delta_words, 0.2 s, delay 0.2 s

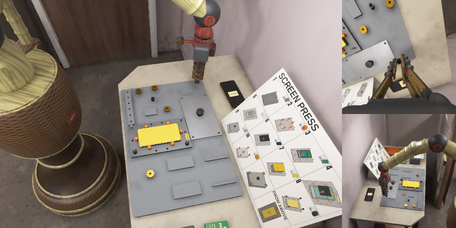R 119 686 663, 1 100 0, 16 0 99, 11. Base. Camera 779, 1 82 58, 100 -2 0

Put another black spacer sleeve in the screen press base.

R left 37 up 3 near 90 tipaway 0 close 4 B500500500
